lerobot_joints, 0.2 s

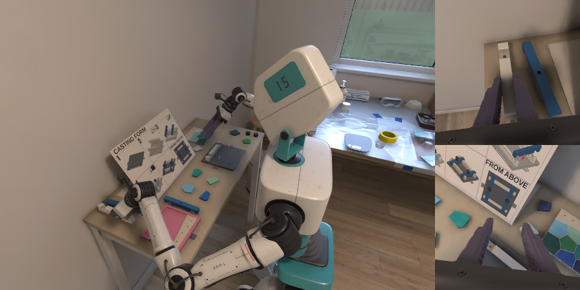R joints 52 74 -25 116 -94 81 11, 503 -324 161, 58 27 -77, 42 -91 0, 50. L joints 57 30 -41 93 -146 82 33, 678 208 62, 69 -5 -72, -7 -100 0, 19. Torso joints 290. Base. Camera 66 697 844, 28 -77 -57, -94 -34 0
{"right_j1.pos": 52.3, "right_j2.pos": 73.9, "right_j3.pos": -25.2, "right_j4.pos": 116.1, "right_j5.pos": -94.3, "right_j6.pos": 80.7, "right_j7.pos": 10.9, "right_grip.pos": 39, "left_j1.pos": 56.5, "left_j2.pos": 30.4, "left_j3.pos": -40.5, "left_j4.pos": 92.5, "left_j5.pos": -145.9, "left_j6.pos": 81.8, "left_j7.pos": 32.5, "left_grip.pos": 15, "t1.pos": 290.4, "forward.pos": 0.0, "left.pos": 0.0, "turn_left.pos": 0.0}

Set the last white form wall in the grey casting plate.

{"right_j1.pos": 52.7, "right_j2.pos": 73.7, "right_j3.pos": -25.2, "right_j4.pos": 116.0, "right_j5.pos": -94.2, "right_j6.pos": 81.2, "right_j7.pos": 10.9, "right_grip.pos": 39, "left_j1.pos": 57.0, "left_j2.pos": 33.6, "left_j3.pos": -37.2, "left_j4.pos": 101.6, "left_j5.pos": -141.1, "left_j6.pos": 89.4, "left_j7.pos": 32.4, "left_grip.pos": 0, "t1.pos": 288.5, "forward.pos": 0.0, "left.pos": 0.0, "turn_left.pos": 0.0}
